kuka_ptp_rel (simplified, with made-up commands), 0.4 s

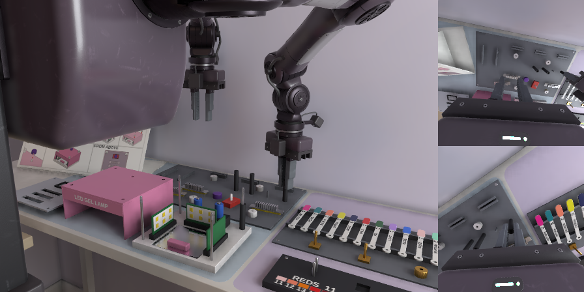R joints 93 10 -123 66 -61 15 -10, 566 -83 49, 0 0 -100, -36 -93 0, 10. L joints 115 24 -126 85 -66 25 -23, 555 159 188, 0 -1 -100, 15 -99 1, 26. Torso joints 739. Base. Camera -236 -415 375, 81 53 -27, 55 -83 1

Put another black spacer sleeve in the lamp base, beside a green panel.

R: PTP_REL {A1 3.48, A2 1.98, A3 2.07, A4 4.97, A5 -2.74, A6 -0.06, A7 1.71}
R: GRIP(0.0)
L: PTP_REL {A1 0.04, A2 0.06, A3 0.02, A4 0.12, A5 -0.01, A6 -0.05, A7 0.05}
